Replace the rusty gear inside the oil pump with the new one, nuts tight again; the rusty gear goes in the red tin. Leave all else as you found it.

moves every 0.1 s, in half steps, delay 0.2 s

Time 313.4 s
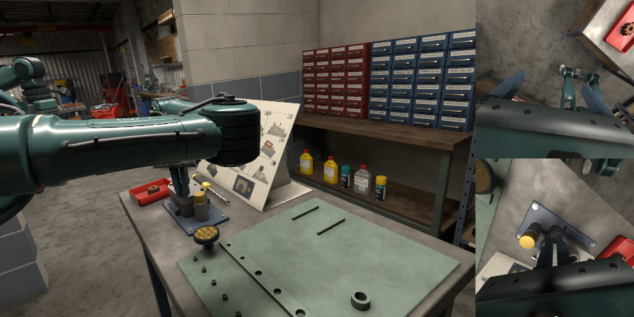C519 R458577413500600500405500530009e497523348 L356544456500600499582500442110e285510445

R502500500500624500500
R502500500500624498500
R502500500500622498500
R502500500500608498500e500500500
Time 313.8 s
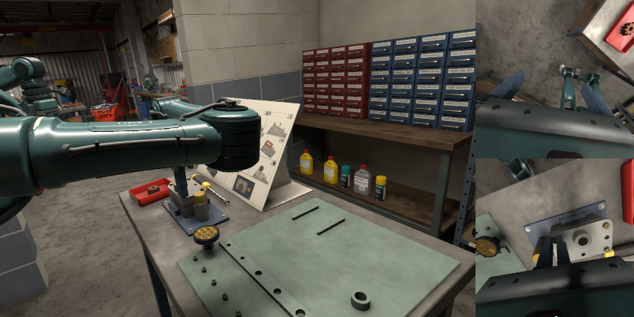C519 R458577413499600500464499593009e497525348 L356544456500600499582500442110e285510445

R502500500500588500510
R502500500500552500508
R500502500
hold
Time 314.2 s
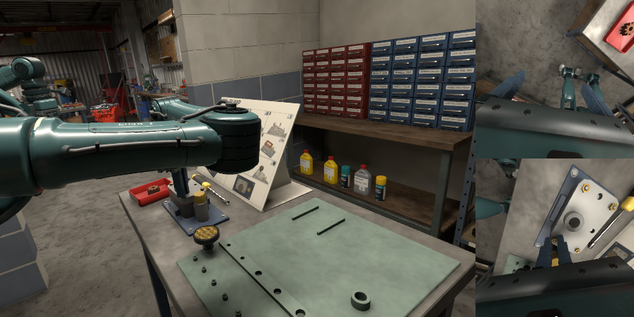C519 R459577413500600501534499594016e497526348 L356544456500600499582500442110e284510445

R498500500500492500500
R500500500500450500500
R500500500500404500500
R500500500500382500500
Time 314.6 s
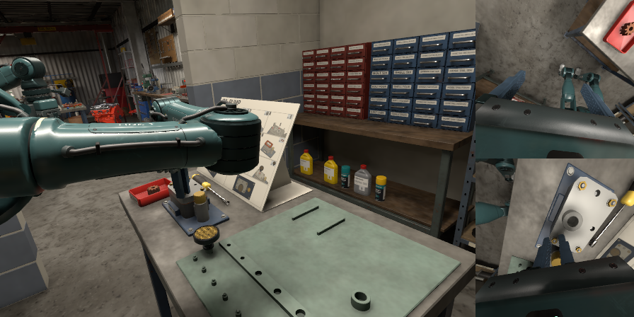C519 R458577413500600501532499595017e497526348 L356544456500600499582500442110e284510445

R500500500500376500500
R500500500500376500500
R500500500500376500500
R500500500500376500500e502486500
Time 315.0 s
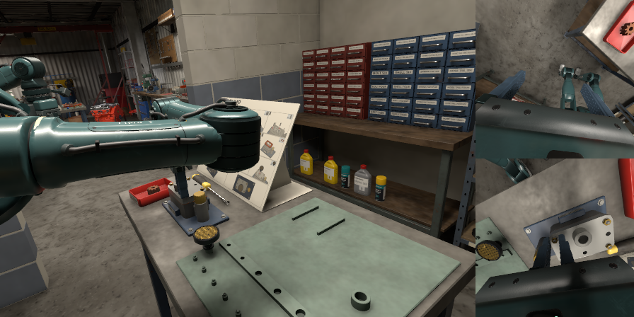C519 R458577413500600501450500587017e497525348 L356544456500600499582500442110e284510445

R500500500500376500500
R500498500500376500500
R500500500500376500500
R500500500500376500500
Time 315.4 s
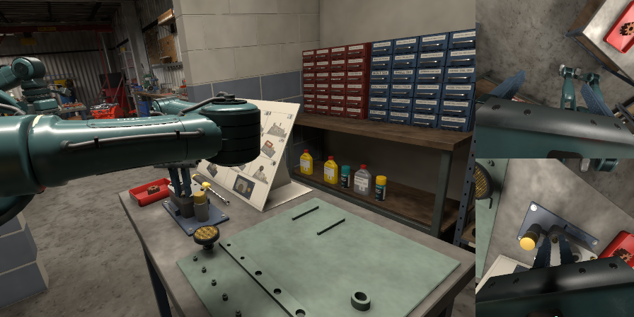C519 R458577413500600501401500515017e497523348 L356544456500600499582500442110e285510445

R500500500500376500500
R500500500500376500500
R500500500500376500500
R500500500500376500500e500486502
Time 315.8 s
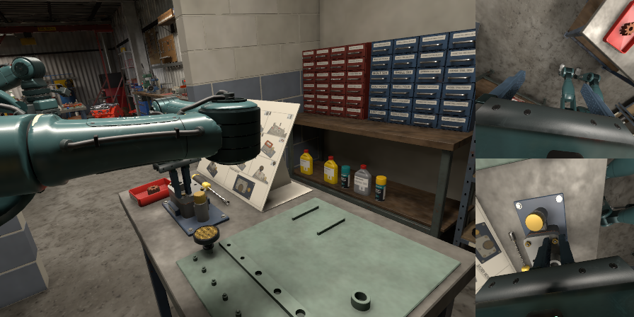C519 R458577413500600501427501432017e497522348 L356544456500600499582500442110e285510445

R500500500500376500500
R500500500500376500500
R500500500500376500500
R500500500500376500500
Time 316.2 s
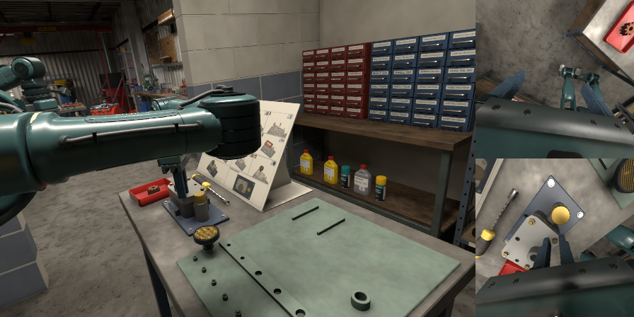C519 R458577413500600501507501400017e497520348 L356544456500600499582500442110e285510445

R500500500498376500500
R500500500498376500500
R500500500500380500500
R500500500500394500500
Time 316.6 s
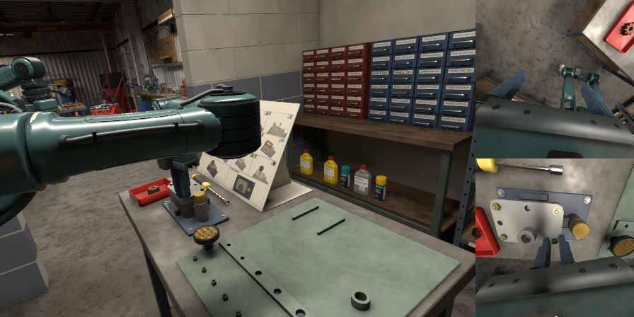C519 R458577413500600500583500444017e497520348 L356544456500600499582500442110e285510445

R500500500500414500500e498490504
R500500500500448500500
hold
hold
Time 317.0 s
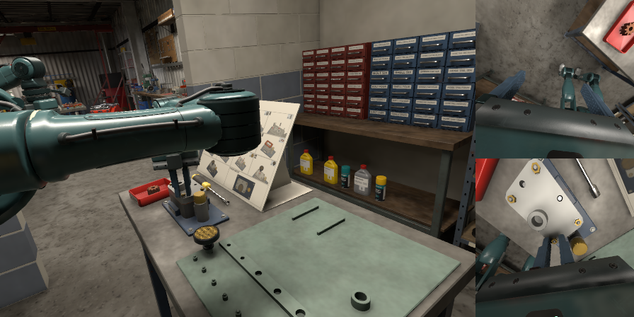C519 R458577413500600500599500511017e497519348 L356544456500600499582500442110e284510445

hold
R498498500
R498498500500500500483
hold
hold
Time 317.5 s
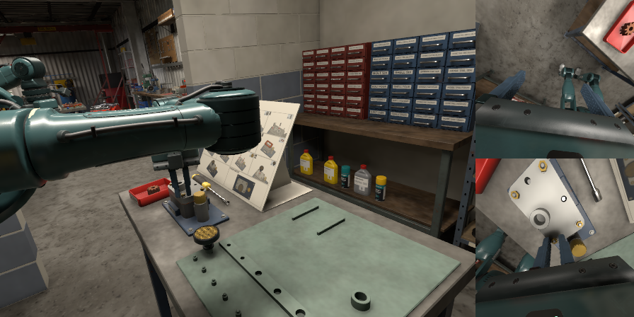C519 R458577413500600501599500514017e497519348 L356544456500600499582500442110e284510445

hold
R500498500500508500500
R500498500500550500500
R500498500500596500500
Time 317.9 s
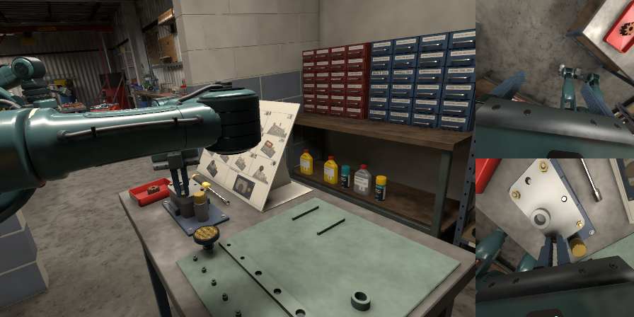C519 R458577413500600501599500514009e497519348 L356544456500600499582500442110e284510445

R500500500500618500500
R500500500500622500500
R500500500500624500500
R500500500500624500500
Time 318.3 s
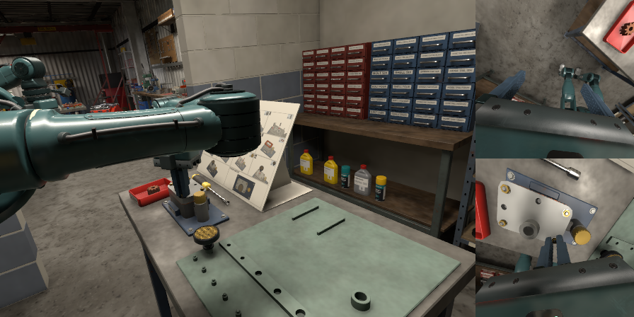C519 R458577413500600500586500449009e497519348 L356544456500600499582500442110e284510445

R500500500500624500500
R500500500500624500500
R500500500500624500500e500500500
R500500500500624500500
